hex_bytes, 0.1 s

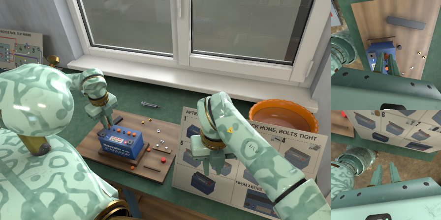R 85 544 368, 1 100 0, 100 -1 4, 21. L -277 635 661, 0 100 1, 68 -1 74, 13. Base. Camera 772, -5 66 75, 100 8 0

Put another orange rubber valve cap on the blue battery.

800800800800800800CF07FF7FF811800800800E38800800800
